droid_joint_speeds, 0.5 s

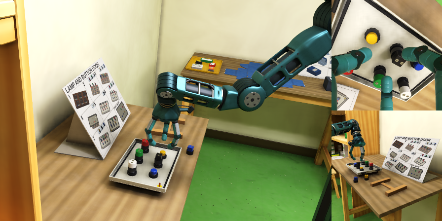R joints -29 37 65 -39 -109 -83, 531 179 114, 1 4 -100, -19 98 4, 49, tips 0 -33 153, 29 17 152, -28 16 152. Torso joints 795. Base. Camera 210 1138 696, 29 -86 -42, -93 -36 9

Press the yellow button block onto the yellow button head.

[0.41, -0.20, 0.21, -0.07, 0.14, -0.25, 0.67, 0.000, -0.002, 0.000, 0.000, 0.000, 0.000, 0.000, 0.000, 0.000, 0.000, 0.000, 0.000, 0.000]
